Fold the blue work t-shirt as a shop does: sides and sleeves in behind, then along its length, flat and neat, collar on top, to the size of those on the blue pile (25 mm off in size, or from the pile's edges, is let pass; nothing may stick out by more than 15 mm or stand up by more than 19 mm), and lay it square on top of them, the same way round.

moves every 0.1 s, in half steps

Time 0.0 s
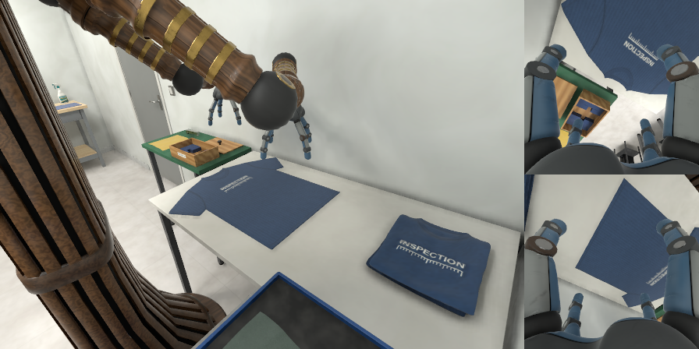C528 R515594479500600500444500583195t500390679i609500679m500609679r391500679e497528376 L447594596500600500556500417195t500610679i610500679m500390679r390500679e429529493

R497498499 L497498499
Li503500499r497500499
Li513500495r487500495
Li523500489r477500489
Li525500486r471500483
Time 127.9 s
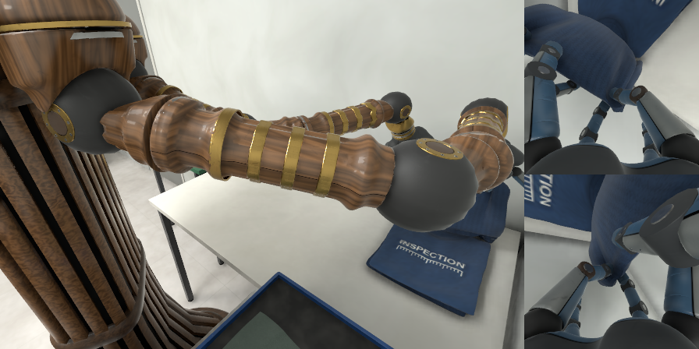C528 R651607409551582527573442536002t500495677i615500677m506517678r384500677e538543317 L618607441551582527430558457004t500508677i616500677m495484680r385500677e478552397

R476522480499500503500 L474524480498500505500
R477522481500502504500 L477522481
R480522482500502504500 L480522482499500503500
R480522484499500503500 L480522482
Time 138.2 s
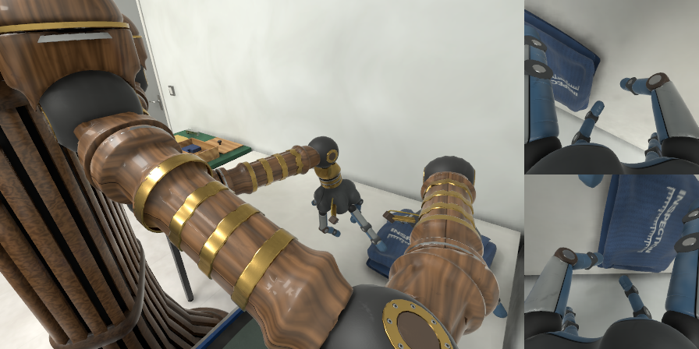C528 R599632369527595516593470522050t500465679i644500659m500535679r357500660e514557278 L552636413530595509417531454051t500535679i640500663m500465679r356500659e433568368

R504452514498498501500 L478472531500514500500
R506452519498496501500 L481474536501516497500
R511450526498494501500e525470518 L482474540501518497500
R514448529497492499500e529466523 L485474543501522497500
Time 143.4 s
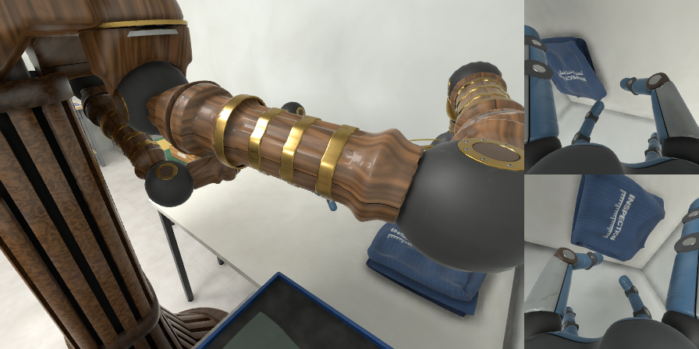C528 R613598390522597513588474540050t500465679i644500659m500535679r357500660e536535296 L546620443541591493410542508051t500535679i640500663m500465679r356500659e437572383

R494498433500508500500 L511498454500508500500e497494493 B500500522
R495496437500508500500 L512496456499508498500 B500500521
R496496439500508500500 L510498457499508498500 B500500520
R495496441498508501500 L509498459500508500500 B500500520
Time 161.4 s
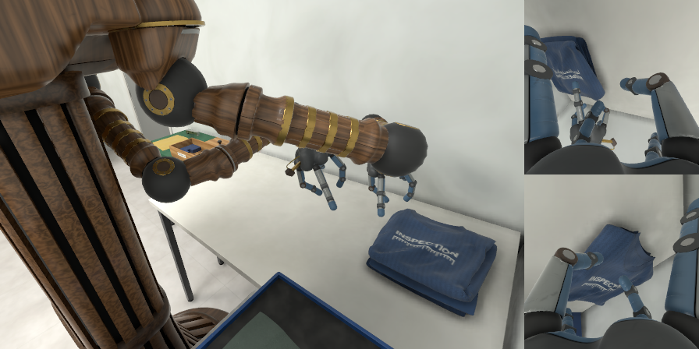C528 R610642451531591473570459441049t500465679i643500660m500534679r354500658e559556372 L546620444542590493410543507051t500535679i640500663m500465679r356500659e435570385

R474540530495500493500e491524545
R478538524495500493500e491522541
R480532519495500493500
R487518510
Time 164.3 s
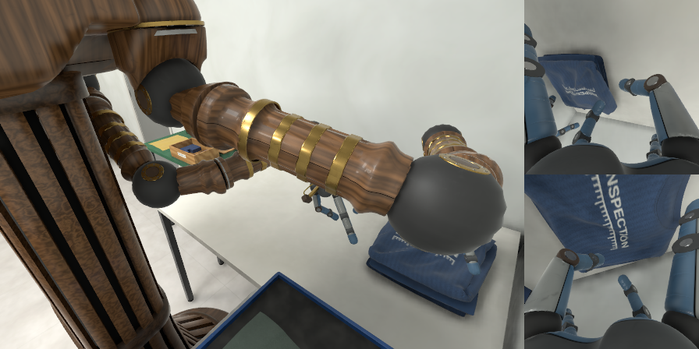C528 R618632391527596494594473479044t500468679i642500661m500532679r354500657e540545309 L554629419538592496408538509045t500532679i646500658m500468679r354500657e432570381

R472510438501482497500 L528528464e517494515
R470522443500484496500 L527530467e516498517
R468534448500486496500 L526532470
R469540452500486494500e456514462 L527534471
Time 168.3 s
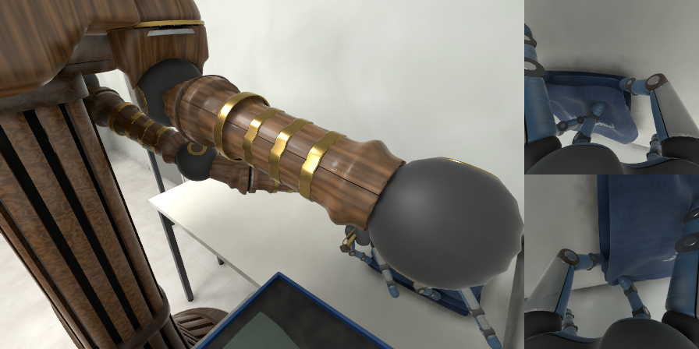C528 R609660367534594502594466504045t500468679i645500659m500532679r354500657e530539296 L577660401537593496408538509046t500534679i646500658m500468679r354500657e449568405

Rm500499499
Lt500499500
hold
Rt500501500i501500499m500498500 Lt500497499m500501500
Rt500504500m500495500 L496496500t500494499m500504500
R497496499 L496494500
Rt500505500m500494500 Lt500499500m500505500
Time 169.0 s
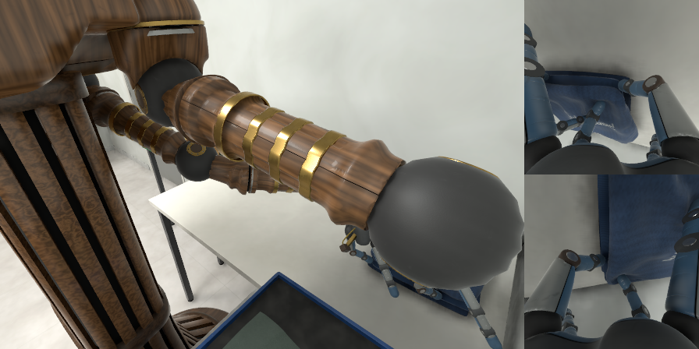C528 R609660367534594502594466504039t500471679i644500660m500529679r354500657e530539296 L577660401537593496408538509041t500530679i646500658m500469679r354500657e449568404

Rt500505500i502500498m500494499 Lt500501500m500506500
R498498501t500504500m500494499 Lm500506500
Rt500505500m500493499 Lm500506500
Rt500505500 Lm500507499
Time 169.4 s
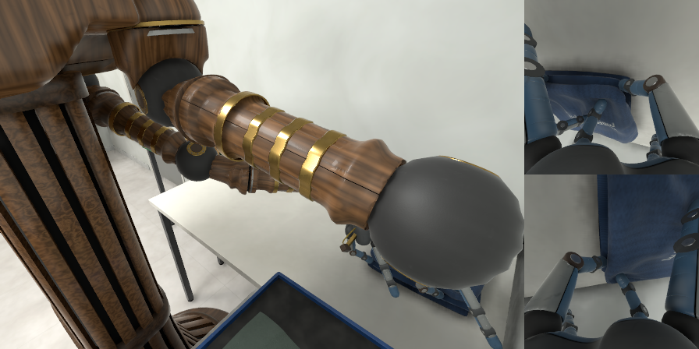C528 R609660367534594502594466504031t500475679i643500660m500526679r354500657e530538296 L577660401537593496408538509039t500532679i646500658m500473680r354500657e449568404

Rt500505500m500494500 Lm500508499
Rt500506499m500493499 Lm500508499
Rt500506500m500493499 Lm500508499
Rt500505500m501492499 Lm500508498
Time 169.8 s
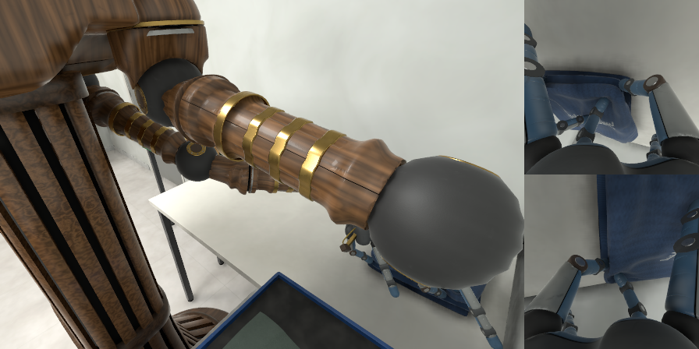C528 R609659367534594501594466504019t500482679i643500660m499521680r354500657e530538296 L577660401538593496408538509034t500532680i646500658m500479681r354500657e449568404

Rt500505500m501492499 Lm500509498
Rt500506499m501492498 Lm500509498
Rt500506499m501496498
Rt500506500 Lt500491496i499500501m500512493r502500502
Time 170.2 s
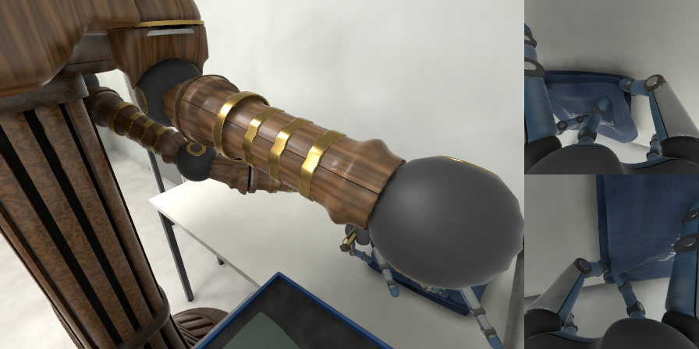C528 R610659367535594502594465504012t500486679i643500660m499518681r354500657e530538296 L577660401538593496408538509030t500532680i646500658m501483681r354500657e449568404

Rt500506500 Lt500482492i496500504m499524485r506500505
Rt500506499 Lt500474487i492500507m499533476r507500506
Rt500507499 Lt500477488i491500507r508500506
Rt500508500 Lt500486492i492500507m500520485r508500506
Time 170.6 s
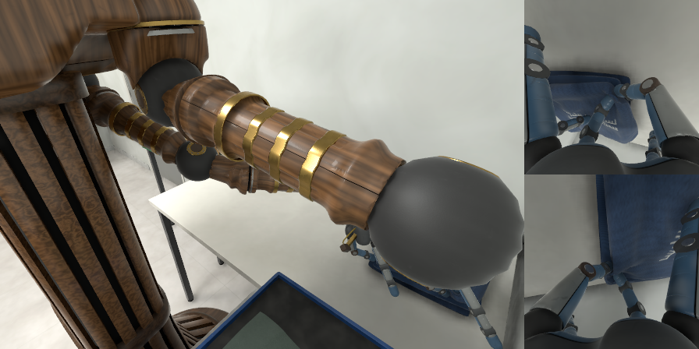C528 R609660367535594502594465504009t500491680i643500660m499520681r354500657e530538296 L577660401537593496408538509003t500519674i640500663m500497672r360500663e449568405

Rt500508499m501491496 Li492500506r508500506
Rt500513491i500500499m501477488r503500503 Li492500505r508500505
Rt500521483i496500503m501465478r507500506 Li492500505r508500505
Rt500524481i493500506m502461474r509500508 Li493500504r508500505
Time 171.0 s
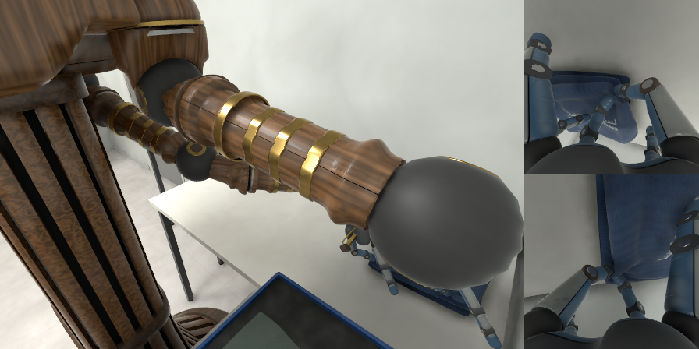C528 R610659367535594502594465504001t500495679i638500665m497516679r358500661e530538296 L577660401537593496408538509003t500519674i628500671m500497673r371500670e449568404

Rt500523483i493500505m502464475r508500507 Li492500504r508500505
Ri495500504r508500506 Li493500504r509500505
Ri495500503r508500506 Li493500504
Ri494500504r506500504 Li494500503r505500502
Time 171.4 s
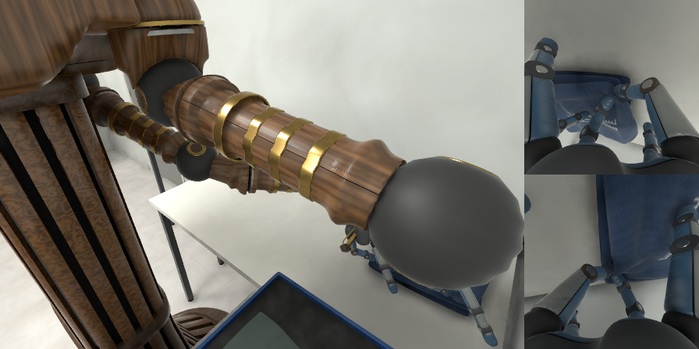C528 R609660367535594502594465504001t500495679i632500669m497515679r366500668e530538296 L577660401537593496408538509003t500519674i621500675m500497673r380500675e449568404

Rr506500504 Li496500502r504500502
Ri494500503r503500502 L494494500r504500501
Rr504500502 L494492500i498500501
Ri496500502 L496490500
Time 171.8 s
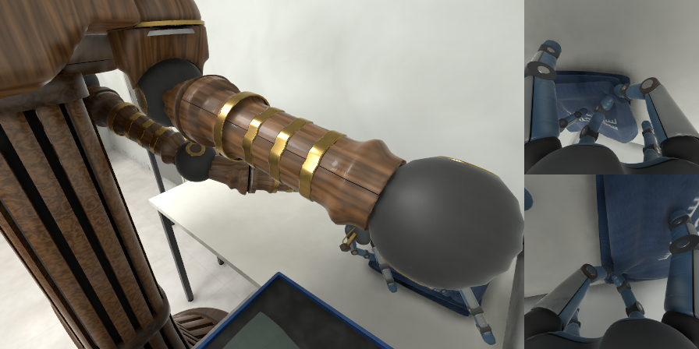C528 R609660367535594502594465504001t500495679i624500673m497515679r373500672e530538296 L577659401537593496408538509003t500519674i617500677m500497673r385500677e449568404

Ri494500503 Lt500488493m500519486
Ri494500503r504500502 L496494500t500493497i498500501m500512493r501500501
Rr505500503 Lt500499500i498500501m500504498r502500501
Ri496500502r505500503 L494496500t500498499m500505497r501500501
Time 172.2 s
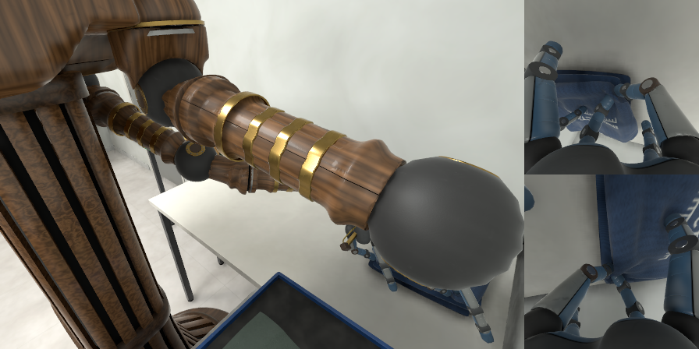C528 R609660367535594502594465504001t500495679i619500676m497515679r378500674e530538296 L577659400537593496408538509004t500520676i615500678m500496674r386500677e449568404

Ri496500501r504500502 Lt500497499
Rr502500500 Li500500499m500506496r499500500
Ri497500501r501500500
Rr502500501 Lt500496498
Rr504500501
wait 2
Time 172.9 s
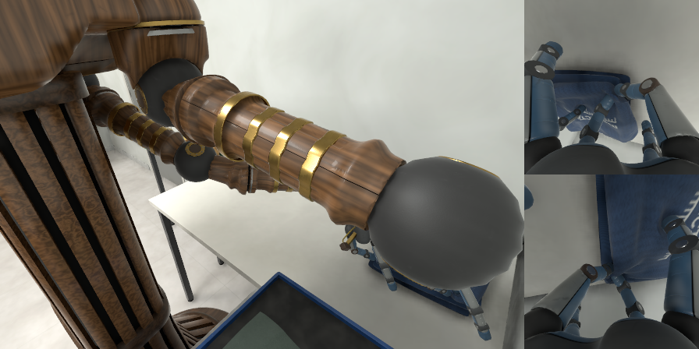C528 R609660367535594502594465504001t500495679i616500677m497515679r385500677e530538296 L577659401537593496408538509004t500520676i615500677m501496674r385500677e448568403

L496496500
L493496499
hold
hold
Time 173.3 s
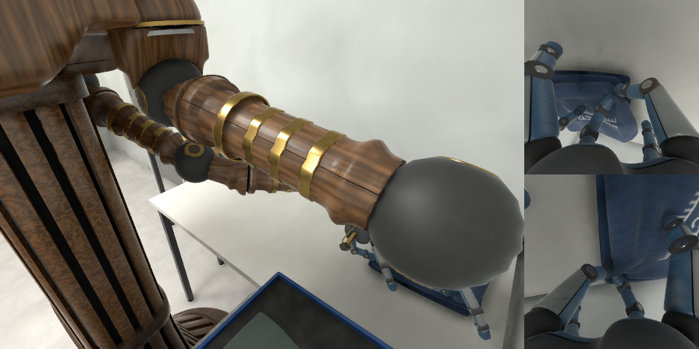C528 R609660367535594502594465504001t500495679i616500677m497515679r385500677e530538296 L577658400537593496408538509004t500520676i615500677m500496674r385500677e448568403

Lm500507496
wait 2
Lt500496498
R497494499 L496494500
R498480501 L496484500
R499466503499500503500 L496472502
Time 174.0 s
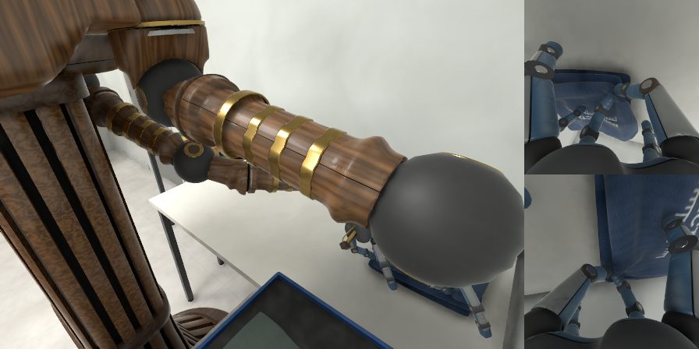C528 R610657367534594502594466504001t500495679i616500677m497515679r385500677e530537295 L577657400537593496408538509004t500520676i615500677m500496674r385500677e448568402

R500458504e510464502 L496460502
R500454504501500502500 L496454502
R502448504501500502500 L497450503
R502446506500500504500 L499446507
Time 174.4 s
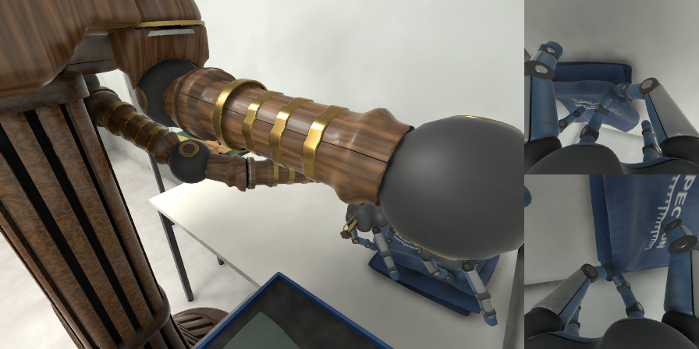C528 R610648368533594502594467504001t500495679i615500677m497515679r385500677e531530295 L577648401538593496408538509004t500520676i615500677m500496674r385500677e447566398

R503444507 L500444506500498500500e510470494
R504444509499498503500 L501444508
R506444508500496504500e513460510 L502442510500496500500
R506442510500496504500 L503444512503496501500
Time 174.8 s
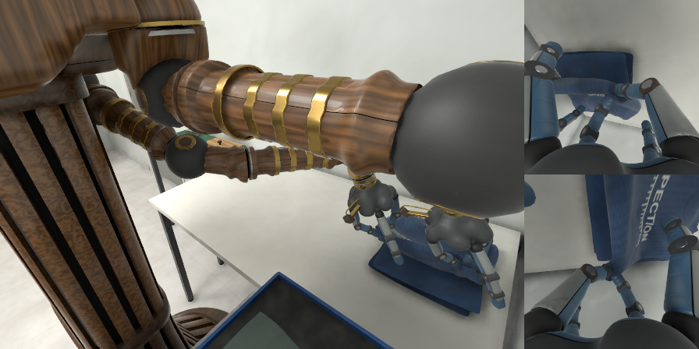C528 R612637370530595502595470506001t500495679i615500677m497515679r385500677e532521296 L578636403538593497408538507004t500520676i615500677m501497674r385500677e447561395

R505444511500496504500 L503444512503496501500
R505452511500498504500 L503450512
R502472506 L499474507500498500500
hold
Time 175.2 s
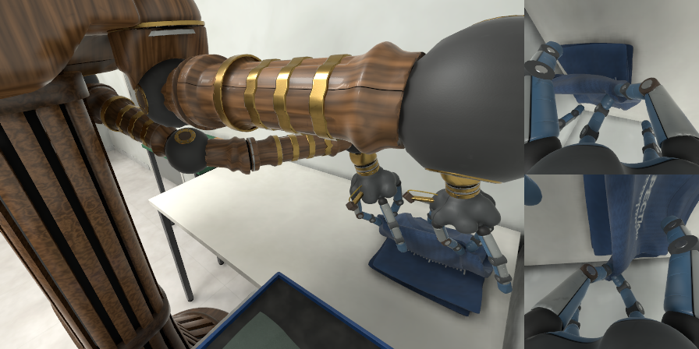C528 R613627372528596502596472508001t500495679i615500677m497515679r385500677e533515297 L579627405537593498407537505004t500520676i615500677m501497674r385500677e448557394

hold
L497496499
hold
hold
R496496500
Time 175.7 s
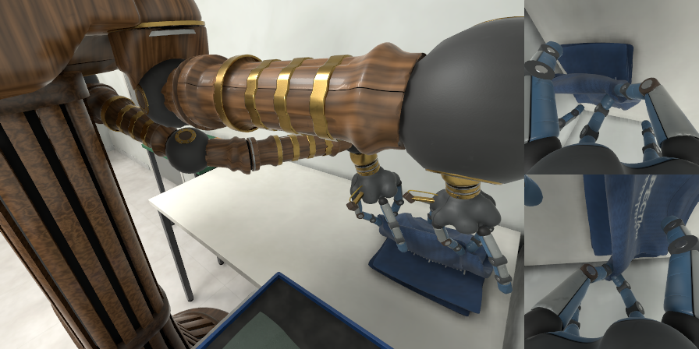C528 R613627372528596502596472508001t500495679i615500677m497515679r385500677e533515297 L580627405537593498407537505004t500520676i615500677m501497674r385500677e449557394

R495496498
hold
hold
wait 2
Le504516520
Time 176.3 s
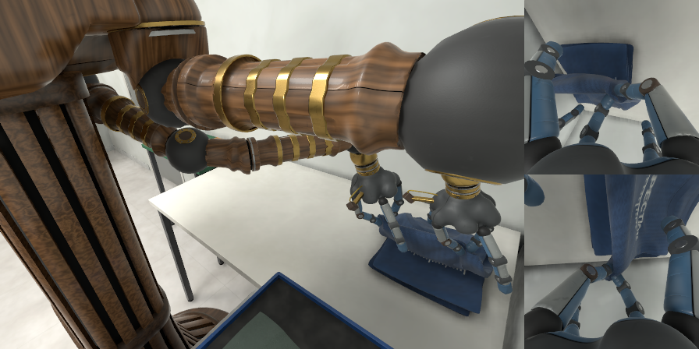C528 R613627372528596502596472508001t500495679i615500677m497515679r385500677e533515297 L580627405537593498407537505004t500520676i615500677m501497674r385500677e449557394

Le503530529
Lt500494497m499509494e502530532
Lt500493496m499511493e504524531
Lt500494497m499509494e507522532
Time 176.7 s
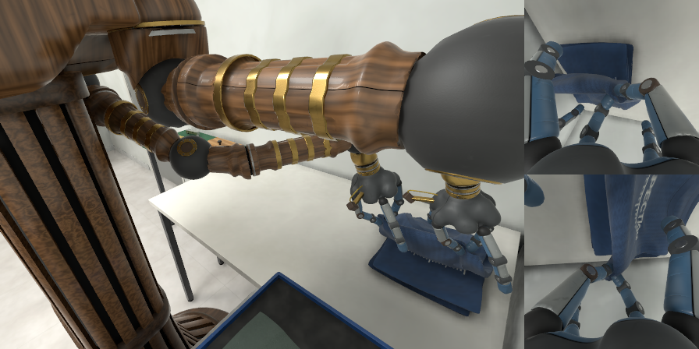C528 R613627372528596502596472508001t500495679i615500677m497515679r385500677e533515297 L580627405537593499407537505003t500520676i615500677m501497674r385500677e448564399

Lt500492496m500512492e507520532
Lt500491495m500513491e507518532
Lt500492496m499512492e508518534
Lt500490495m499515490e508516534
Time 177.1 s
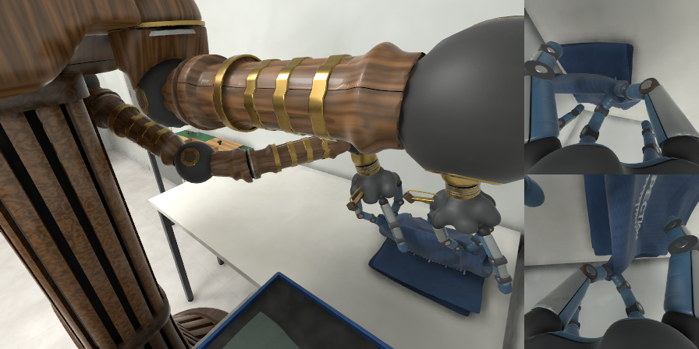C528 R613627372528596502596472508001t500495679i615500677m497515679r385500677e533515297 L580627405537593499407537505003t500519676i615500677m501497674r385500677e448570404

Lt500488493m499518487e508512536
Lt500487493m499519486e508510536
Lm499518487e510508535
Lt500491495i499500501m499514491r501500500e509506533
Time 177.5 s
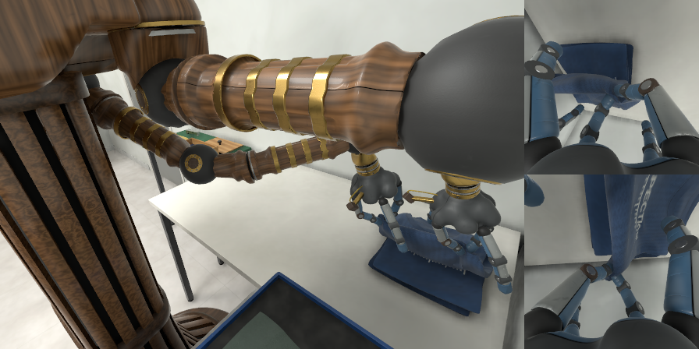C528 R613627372528596502596472508001t500495679i615500677m497515679r385500677e533515297 L580627405537593499407537505002t500519676i615500677m501497674r385500677e449574411

Lt500493496m499511493e509504533
Lt500495498m499508496e510504535
Lt500494497m499510494e510502535
Lt500494497m500509495r499500500e510500535
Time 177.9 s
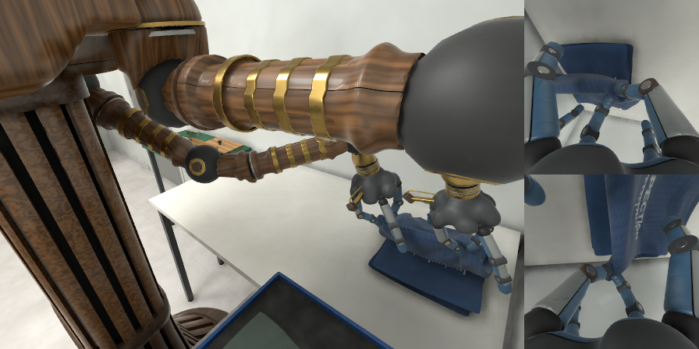C528 R613627372528596502596472508001t500495679i615500677m497515679r385500677e533515297 L580627405537593499407537505003t500520677i614500678m500497675r386500678e450577418

Lt500492496i501500499m500511493e512496534
Lt500494497m499509495e512494534
Lt500492496m499511493e511494532
Le511494532
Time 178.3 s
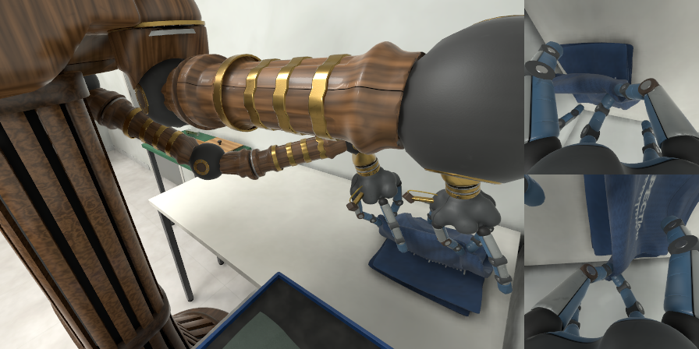C528 R613627372528596502596472508001t500495679i615500677m497515679r385500677e533515297 L580627405538593499407538505003t500520677i615500677m500497675r385500678e451578425

Lt500490495m500512492e513490531
Lt500492496m500511493e513488531
Lt500493496m499509494e513486531
Lt500491495m499513492e512486530
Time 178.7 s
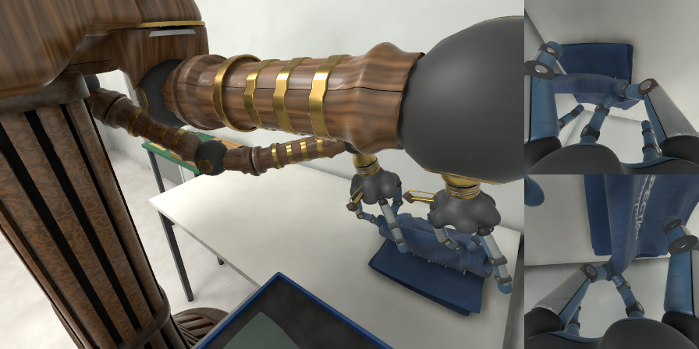C528 R613627372528596502596472508001t500495679i615500677m497515679r385500677e533515297 L580627405538593499407538505003t500520677i615500677m501497675r385500678e452578432

Lt500489494m499514490e514484529
Lt500492496i499500501m499511493e514482529
Le513480527
Lt500493496m499509494e513480527
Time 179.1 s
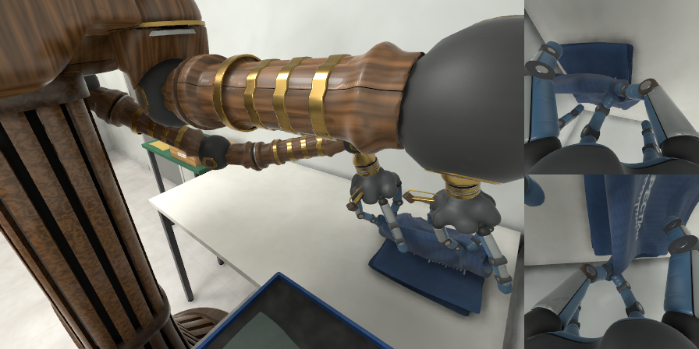C528 R613627372528596502596472508001t500495679i615500677m497515679r385500677e533515297 L580627405538593499407538505003t500520677i615500677m500498675r385500678e454577439

Lt500491496m500511493e513478527
Li501500500e514476524
Lt500489494m499514490e514476522
Lt500492496i500500499m499511493e514476522
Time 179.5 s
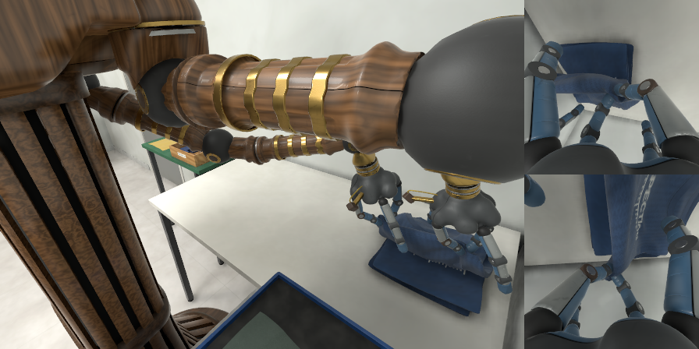C528 R613627372528596502596472508001t500495679i615500677m497515679r385500677e533515297 L580627405538593499408538505003t500520677i615500678m501497675r385500678e456574445

Li499500500e514472522
Lt500491495m499512492e513470521
L496494500t500488493i501500500m500516489e514470518
R500474506e506486508 L500472504t500486492m500519487e512468514
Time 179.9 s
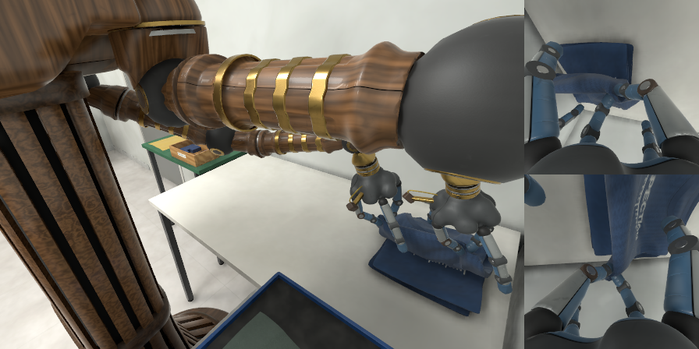C528 R613627372528596502596472508001t500495679i615500677m497515679r385500677e533515297 L580627405538593499408538505003t500520677i615500677m500497675r385500678e458570451

R505444511501498502500e506468510 L503444512499500498500t500484491m499522484e512470512
R507428517e507462512 L504428514498500496500
R505428517501498502500e508468514 L500428515t500489494i498500501m499514491r502500500
R503428518499496503500e505466511 L499430513499498498500t500493496m499510494r501500500
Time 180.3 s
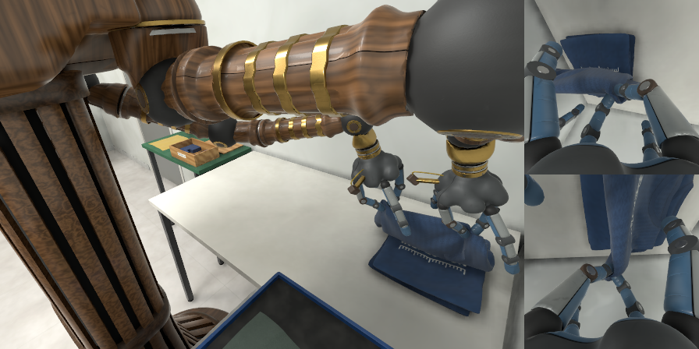C528 R615614375527596503596473509001t500495679i615500677m497515679r385500677e534506299 L581614408539592498408539505002t500519677i615500677m501498675r386500678e460566456

R501430517e505468513 L496430512i499500500
R501432517501496502500e505468511 L492432512500496500500t500492496r499500500e514464512
R497434519501494502500 L490434513500496500500i501500499r498500500
R494434518499494503500 L489434509499496498500t500491495m500511492
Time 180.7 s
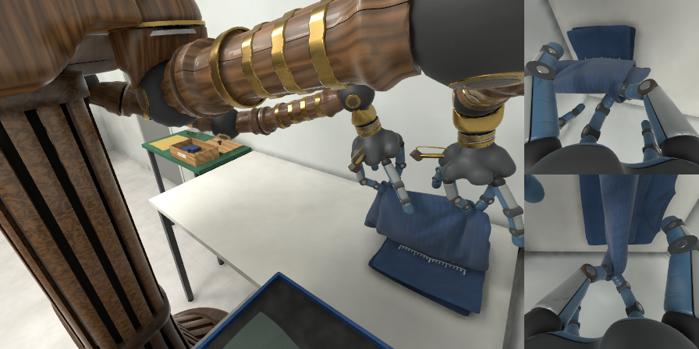C528 R615600379525597504596474512001t500495679i615500677m497515679r385500677e533497300 L580599411540591499409540502003t500520678i614500678m501497676r385500678e462560460

R492436516499494503500 L483436507500494500500t500492496m499510494
R490434517499492503500e500470511 L480436508500492500500i501500500
R487434521500488504500e501470513 L474434506498490501500t500490494m499513491r500500499
R485434526500486504500e504476514 L467436505499486503500t500491495m499512492
